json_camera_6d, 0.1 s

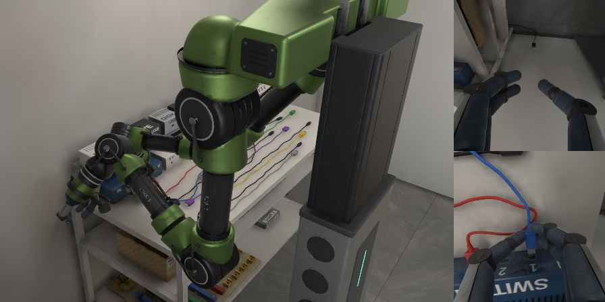R -294 135 1605, -6 90 44, -56 34 -75, 7, tips 0 -13 144, 12 9 146, -12 14 147. L -392 166 1241, -37 63 68, -59 40 -70, 24, tips 0 21 145, 12 -20 147, -12 -20 147. Base. Camera 1764, 3 -86 -51
{"right": {"position": [-0.294, 0.135, 1.605], "rotation": [0.824, 0.292, -0.485, -0.563, 0.336, -0.755], "gripper": 0.007, "thumb": [0.000, -0.013, 0.144], "index": [0.012, 0.009, 0.146], "middle": [-0.012, 0.014, 0.147]}, "left": {"position": [-0.392, 0.166, 1.241], "rotation": [0.714, 0.662, -0.228, -0.594, 0.401, -0.697], "gripper": 0.024, "thumb": [0.000, 0.021, 0.145], "index": [0.012, -0.020, 0.147], "middle": [-0.012, -0.020, 0.147]}, "base": [0.000, 0.000, 0.000]}

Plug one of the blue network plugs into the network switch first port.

{"right": {"position": [-0.300, 0.133, 1.608], "rotation": [0.826, 0.290, -0.483, -0.561, 0.337, -0.756], "gripper": 0.000, "thumb": [0.000, 0.005, 0.136], "index": [0.012, -0.005, 0.139], "middle": [-0.012, -0.003, 0.140]}, "left": {"position": [-0.392, 0.166, 1.241], "rotation": [0.714, 0.662, -0.228, -0.594, 0.401, -0.697], "gripper": 0.024, "thumb": [0.000, 0.021, 0.145], "index": [0.012, -0.020, 0.147], "middle": [-0.012, -0.020, 0.147]}, "base": [0.000, 0.000, 0.000]}
